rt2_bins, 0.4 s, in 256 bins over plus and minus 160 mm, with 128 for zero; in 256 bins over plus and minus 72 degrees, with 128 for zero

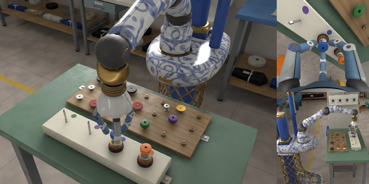R 669 87 976, 0 -1 -100, -19 98 -1, 37, tips 0 -26 146, 23 13 147, -23 13 147. Base. Camera 1065 374 1498, -69 -38 -62, -50 87 2

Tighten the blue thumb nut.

0 128 128 128 128 129 206 206 128 131 129 124 126 128 132 126 128 128 128 128
